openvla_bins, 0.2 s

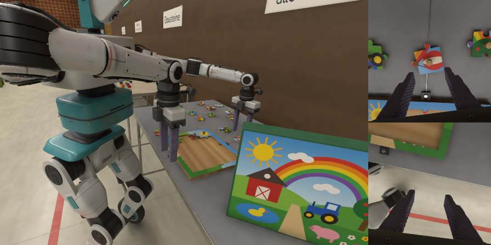R -51 98 594, -4 91 40, 49 37 -79, 58. L 283 43 912, -4 92 40, 60 34 -72, 58. Base. Camera 458, 4 -92 -40

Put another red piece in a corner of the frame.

128 128 128 128 128 128 115 133 137 136 128 128 128 50 128 128 128
